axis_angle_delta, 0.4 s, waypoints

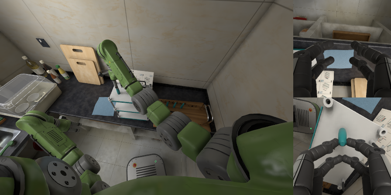R 591 105 395, 0 0 -100, 98 21 0, 10, tips 19 -12 146, 18 14 146, -18 6 144, -18 -6 143. L 398 434 247, 22 -6 -97, 26 96 0, 32, tips 18 24 146, 18 -24 147, -18 -24 146, -18 24 146. Base. Camera 106 -9 899, 57 -9 -81, -16 -99 0

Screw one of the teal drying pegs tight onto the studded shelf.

right position: -1.2 0.2 0.0; rotation: 0.00 0.00 -1.00 34.2; gripper: 0.0; thumb: 0.0 1.2 -0.6; index: 0.0 -1.9 -0.8; middle: 0.0 -1.2 -0.6; ring: 0.0 1.2 -0.6
left position: 0.0 0.0 0.0; gripper: 3.2; thumb: 0.0 0.0 0.0; index: 0.0 0.0 0.0; middle: 0.0 0.0 0.0; ring: 0.0 -0.1 0.0
base: 0.0 0.0 0.0
